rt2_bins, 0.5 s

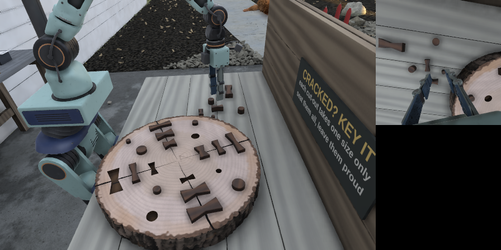R 531 107 118, 0 -1 -100, 39 -92 1, 43. Base. Camera 501 -721 574, -9 80 -59, 100 5 -8

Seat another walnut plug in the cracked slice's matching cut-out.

0 114 198 97 129 127 130 175 128 128 128
